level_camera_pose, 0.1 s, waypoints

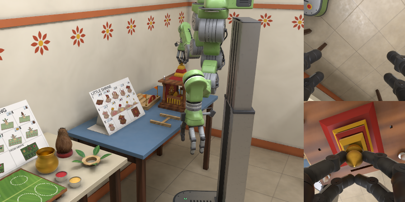R 238 544 2359, 0 100 1, 73 -1 68, 16, tips 19 -15 148, 18 17 147, -18 7 144, -18 -7 144. L 157 583 1109, 0 100 0, 23 0 -97, 92, tips 19 54 147, 18 -54 147, -18 -54 146, -18 54 147. Base. Camera 895, 0 34 94, 100 0 0
R560636840500600501573499568016t500500500i500500500m500500500r500500500 L539646527500600500523500403092t500500500i500500500m500500500r500500500 B500500500

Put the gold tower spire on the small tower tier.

R561636842500600500537500593020t500498499i500503499m500503500r500497500
